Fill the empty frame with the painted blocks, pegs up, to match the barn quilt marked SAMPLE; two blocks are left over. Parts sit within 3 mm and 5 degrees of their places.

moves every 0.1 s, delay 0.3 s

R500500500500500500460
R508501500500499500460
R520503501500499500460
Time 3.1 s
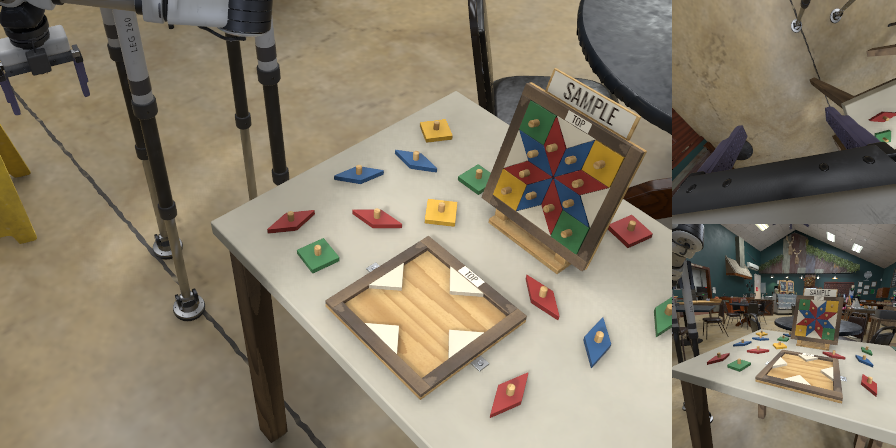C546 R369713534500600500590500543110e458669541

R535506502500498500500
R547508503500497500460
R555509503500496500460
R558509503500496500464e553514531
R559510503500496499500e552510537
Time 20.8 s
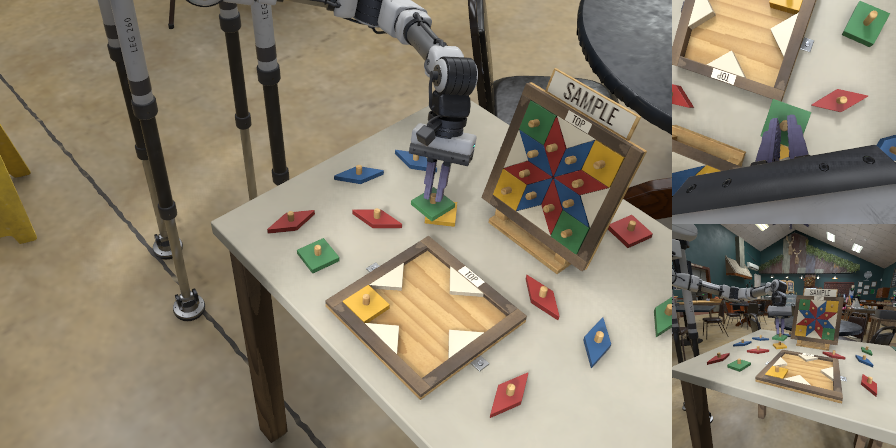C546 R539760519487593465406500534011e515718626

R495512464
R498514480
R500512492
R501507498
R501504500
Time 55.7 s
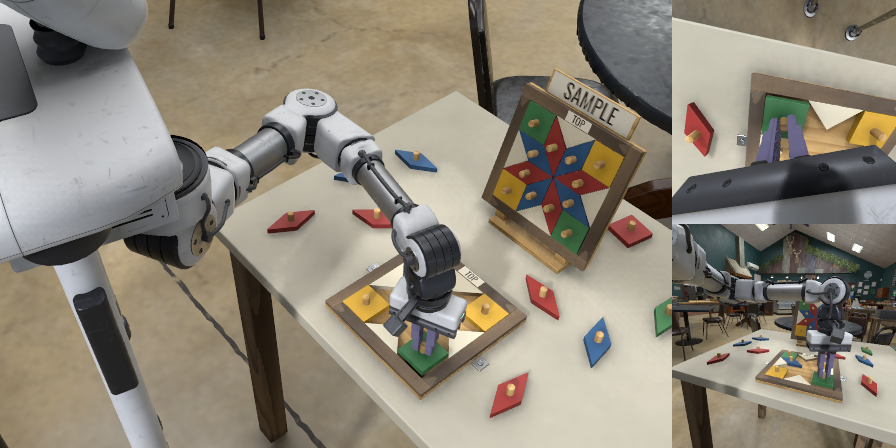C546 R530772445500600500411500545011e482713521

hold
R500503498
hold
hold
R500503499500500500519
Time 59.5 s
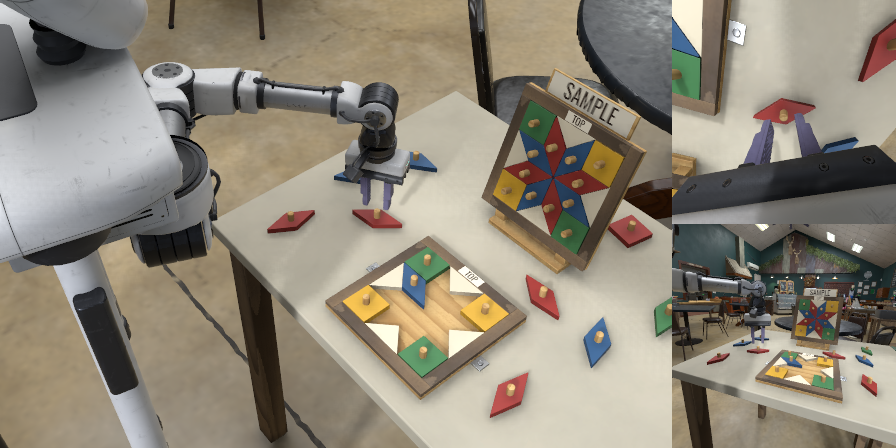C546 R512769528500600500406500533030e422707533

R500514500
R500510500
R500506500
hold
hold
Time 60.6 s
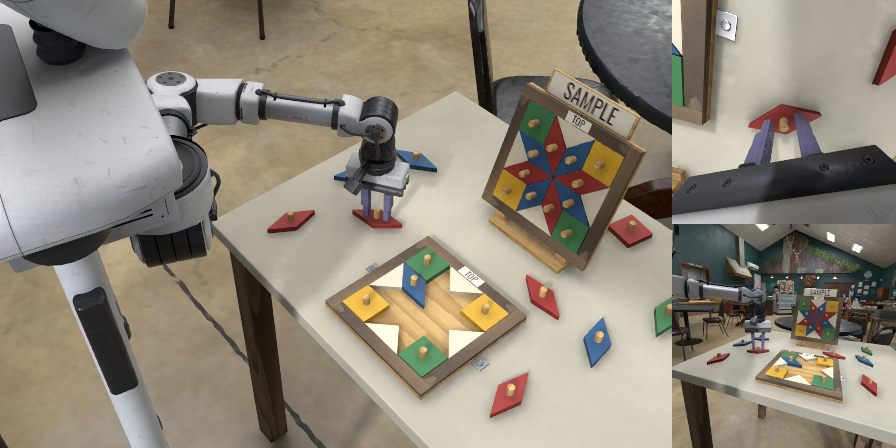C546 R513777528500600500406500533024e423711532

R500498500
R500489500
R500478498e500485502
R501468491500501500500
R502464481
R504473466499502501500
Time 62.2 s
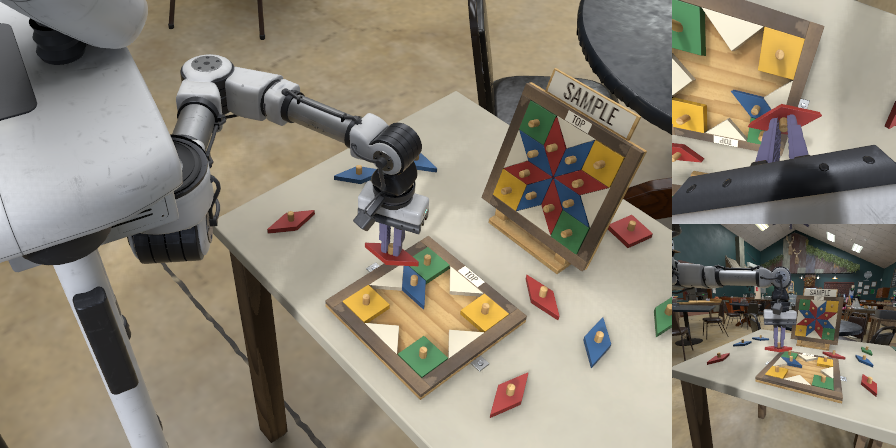C546 R519762488500600501408500540011e442705534

R500509496
R500505500
R500503500
hold
hold
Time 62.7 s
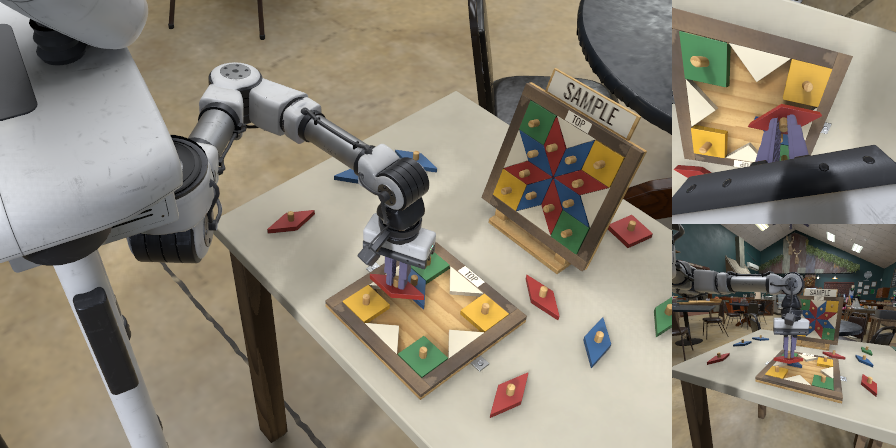C546 R520767476500600500409500542011e451708533

hold
R501505500
R502509500
R501511500
R500509500
R500508500
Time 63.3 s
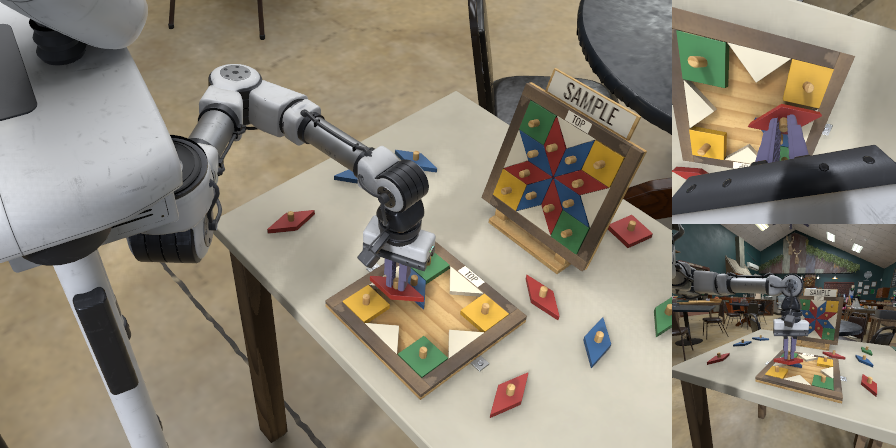C546 R520769476500600500409500542011e451709533

R500508501
R499507501
R499505502
hold
hold
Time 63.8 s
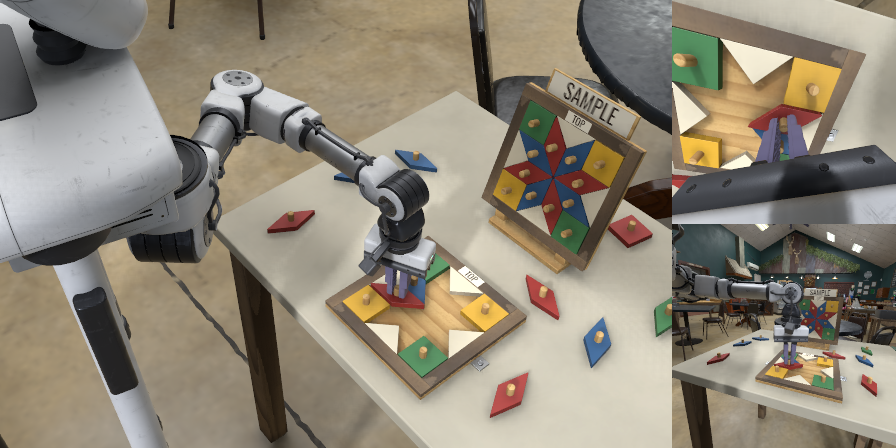C546 R521774476500600500409500542011e451711533

hold
R500500500500501500519
hold
R500500500500500500500
hold
hold
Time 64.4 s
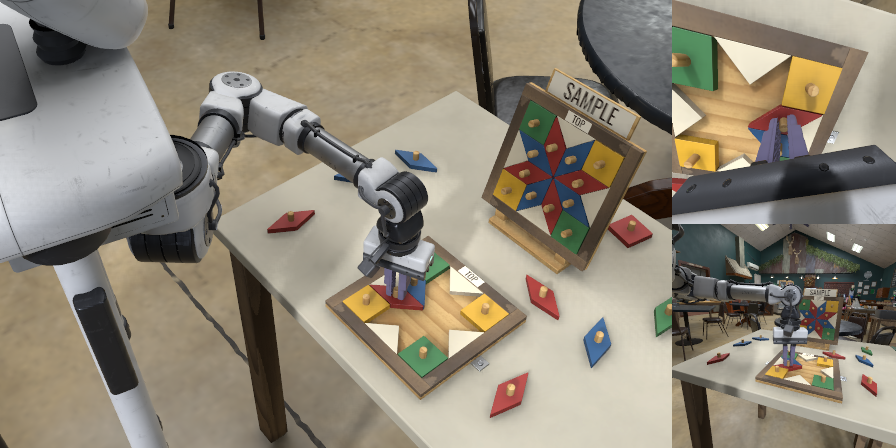C546 R520775476500600500410500543011e450712533

hold
R500494500
R501483500500501500500
R513476500500505500500e512486500
R532478500500511500500e529484496
R548486500500515500500e542488491
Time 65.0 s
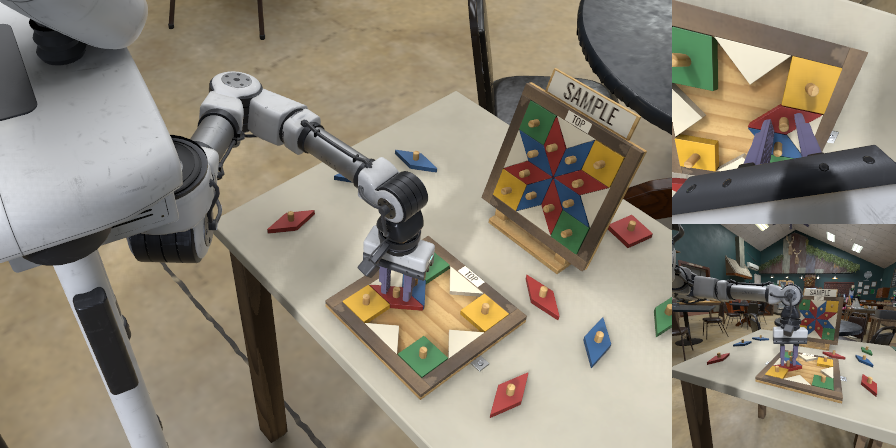C546 R520774477500600500409500543030e450712533

R555493500500516500500e545493488
R557498500500517500500e545496485
R558499501500517499500e544498482
R558500501500517499500e544498479
R557501500500517499500e541498478
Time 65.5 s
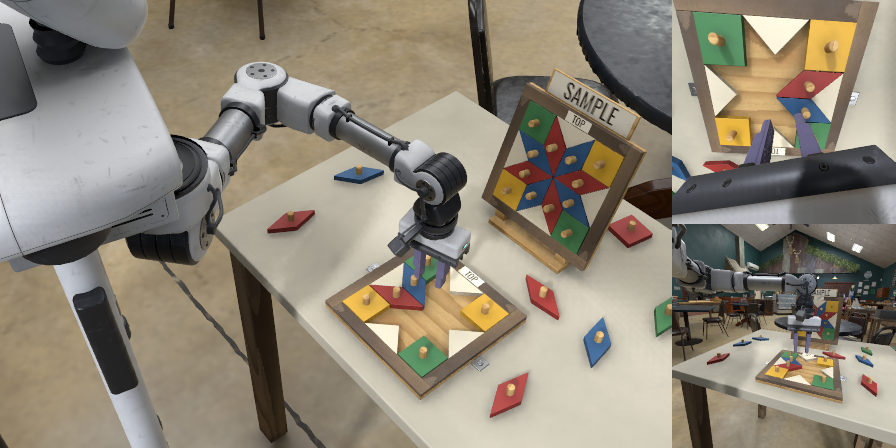C546 R537765477500600500419500559030e465706530

R557502500500517499500e541497475
R557503501501517499500
R553505501501515499500
R544507500500512499500
R530507501500509499500
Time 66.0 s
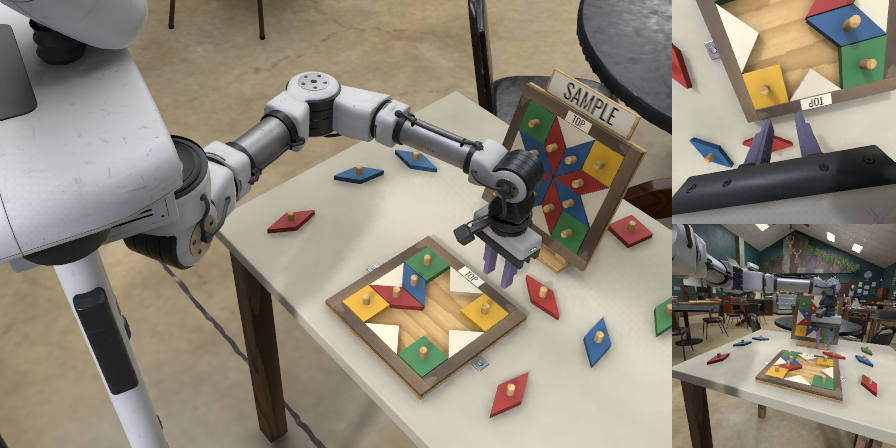C546 R567765478499600499441500580030e487704520

R514507501
R503507501
R500506501
hold
hold
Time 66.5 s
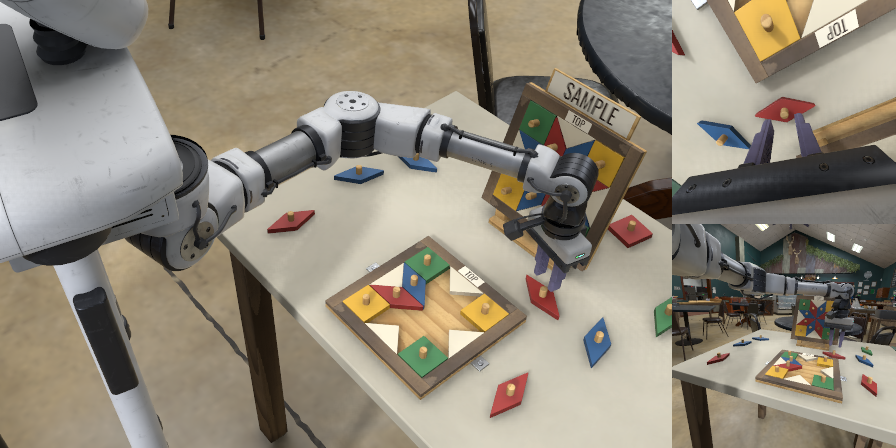C546 R586768478499600500457500590030e501706509

hold
R499506500
R499512500e499504500
R499515501e499505500
R500513501e499504500
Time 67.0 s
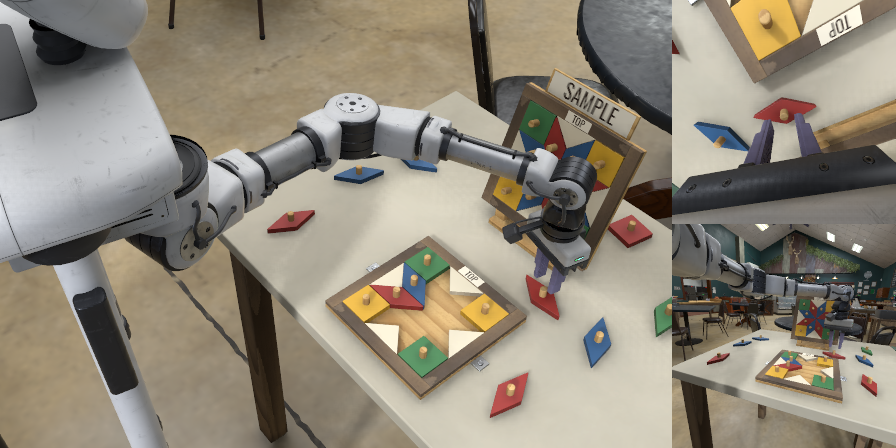C546 R586770478500600500457500590030e501706509

R499510500
R500506500
hold
hold
hold
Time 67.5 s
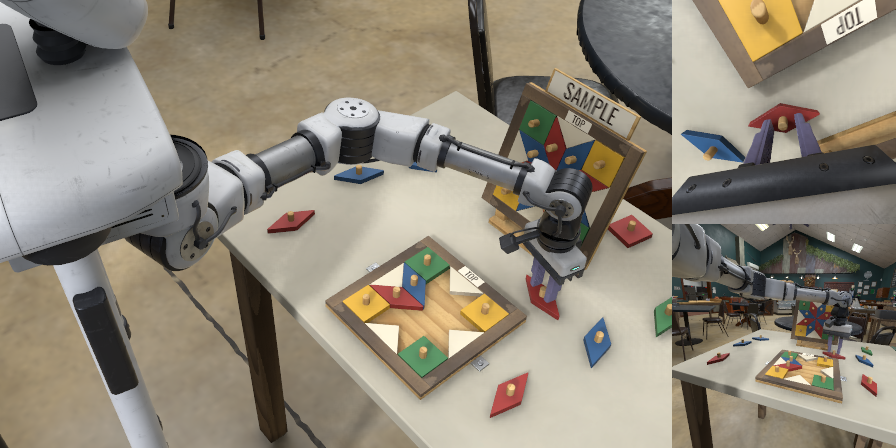C546 R585776479500600500457500590030e500709509

R500500500500500500470
hold
hold
hold
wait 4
R500494500
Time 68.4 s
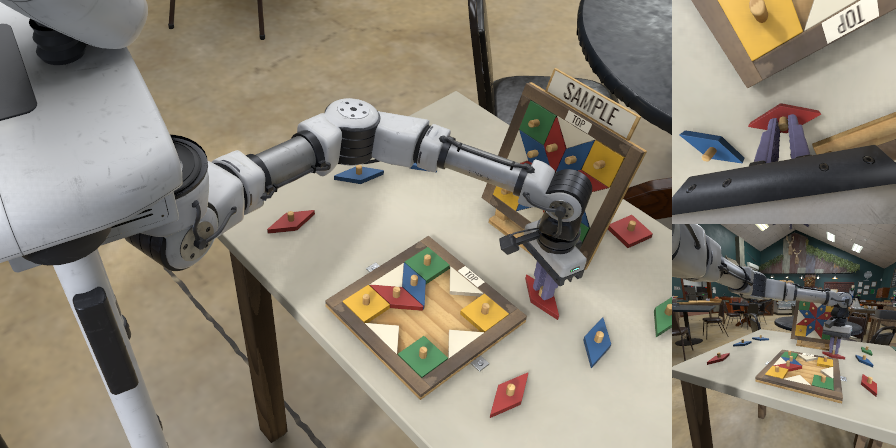C546 R585776479500600500457500590012e501709508

R500484500
R496474499500497500500
R490467497500491500500
R480469493500486500500e488485513
R468480490500483501500e482489517
R461490487500482501500e478495519
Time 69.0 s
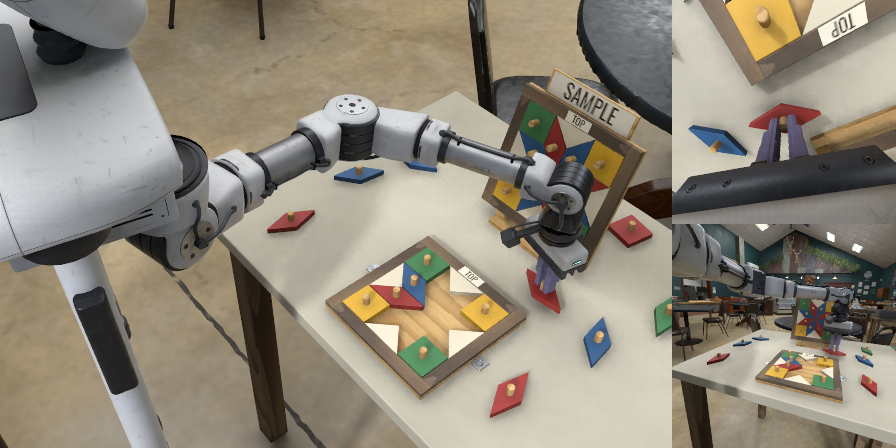C546 R585771479500600500456500590011e500707509

R458497486500482501500e476501519
R457500486500482501500e477502517
R457501485499482501500e478504515
R457502485499482500500e478504514
R458504486500481500500e480504512
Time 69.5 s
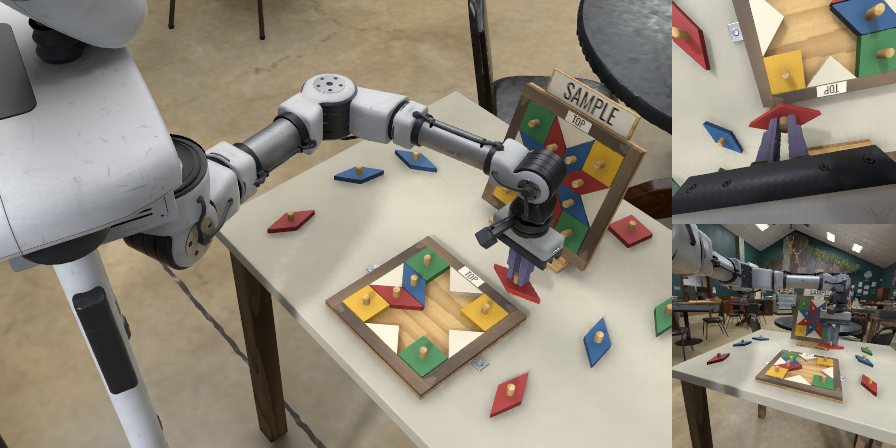C546 R569761473500600501432500573011e491703517

R463508488500484501500e483507509
R473513491499489501500e487510506
R484514494499494501500e493507503
R493512498e497506501
R498507499
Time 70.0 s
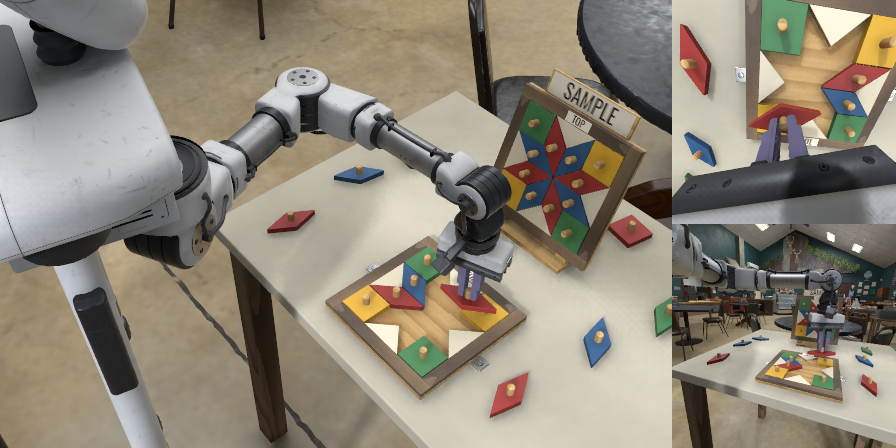C546 R548763465501600501413500548011e480705524

R500504500
R500502500
R500501500
hold
hold
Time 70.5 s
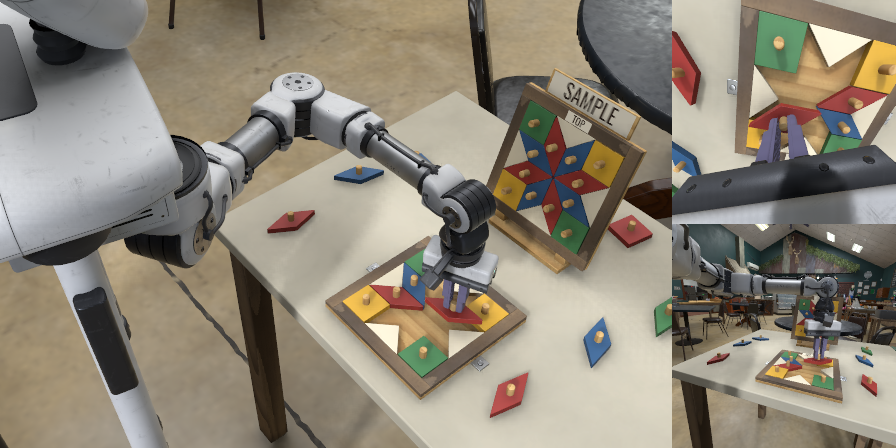C546 R544768464500600500410500544011e478707525

R501501499504501498500
R501503499507501496500
R500506499
R500509500502500499500
R500511500
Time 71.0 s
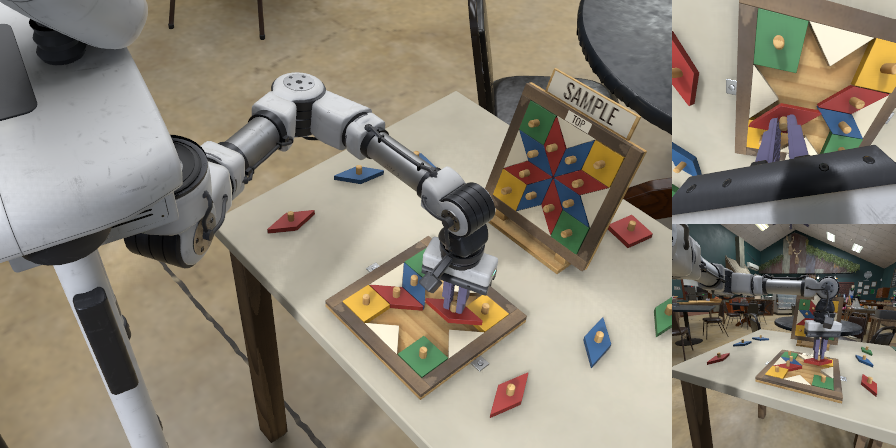C546 R544768464502600503411500545011e478707525

R500512499
R501509498
R503506498
hold
R501501499
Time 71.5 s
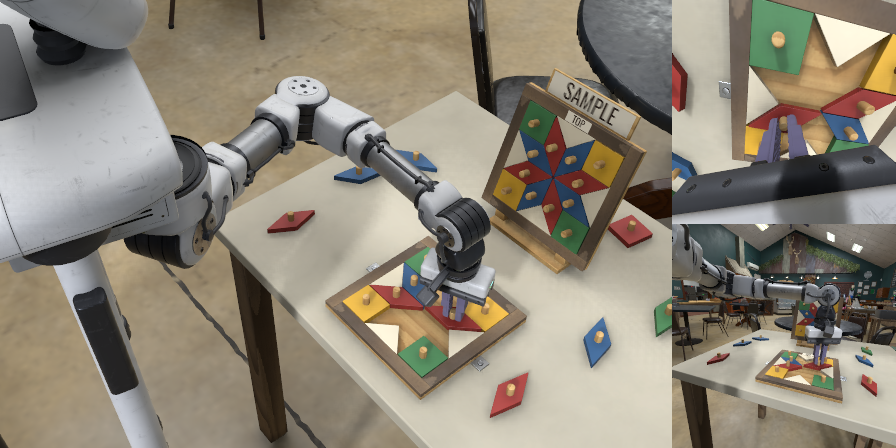C546 R544773463503600507411500545011e479709524

R501501499500500499500
hold
hold
R501501499500500500519
hold
hold
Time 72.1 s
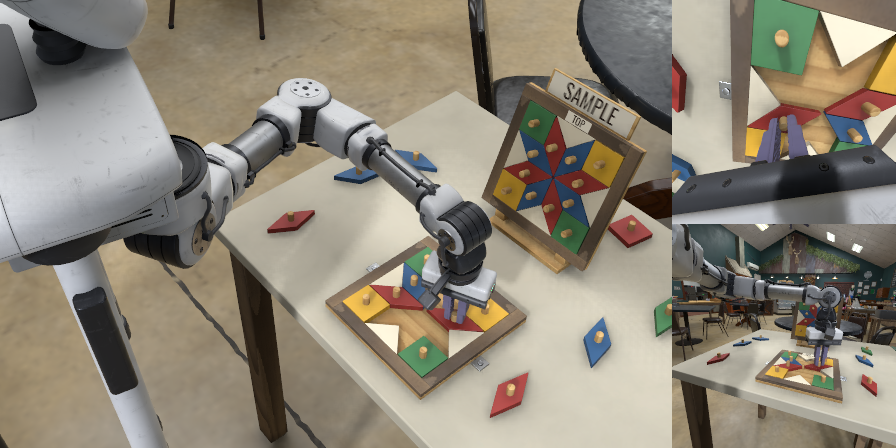C546 R545774463503600507410500544011e480709523

hold
hold
hold
R500498500
R499489501
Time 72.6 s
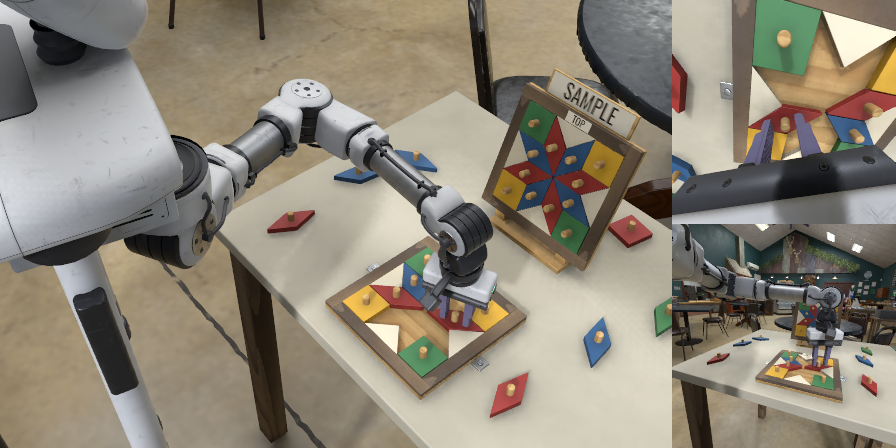C546 R545774463503600507410500544030e481709523

R495479504e494488505
R484477515499498500500e480485512
R471482526499495500500
R462490534499494501500
R459496536499494501500
R459500537499494501500e441497516
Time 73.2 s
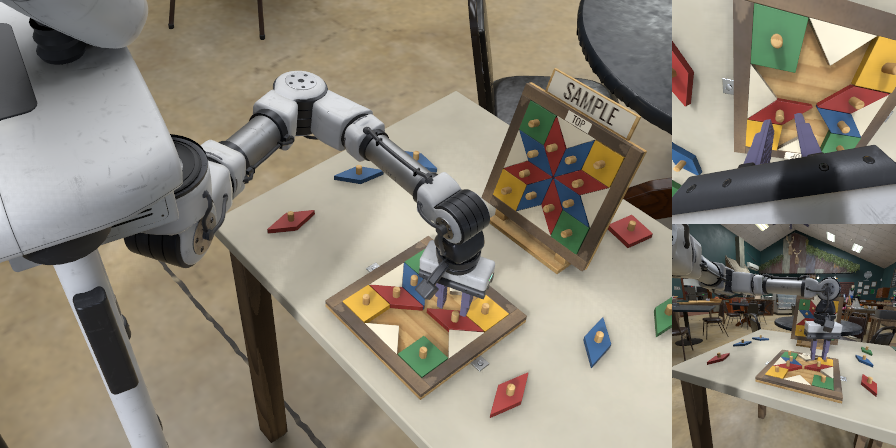C546 R542768465503600507410500544030e477705525

R458501537499493501500e438497512
R458500537499493501500e436497508
R458500536499494501500e436499503
R459500537499494501500e437497498
R459500537499494501500e435496494
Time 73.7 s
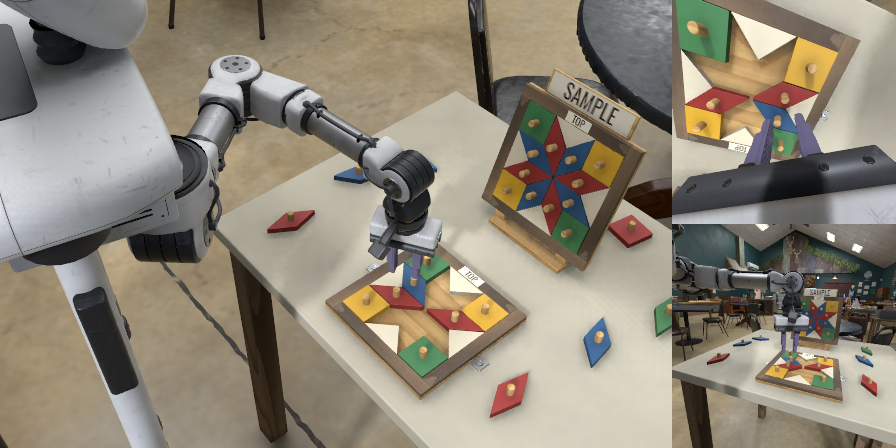C546 R521765483502600505406500533030e448704534

R458500537499494501500e437494489
R458500537499494501500
R459500537499494501500
R459501537499493500500
R459503537499493500500
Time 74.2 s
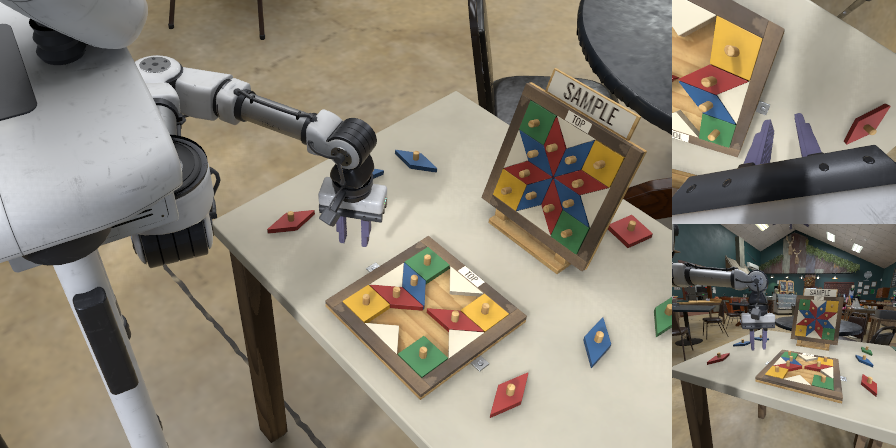C546 R499765501501600503403500523030e414703531

R460504536499494501500e458495476
R466505530499495501500
R474506523500496501500
R486507513500498500500
R495507505
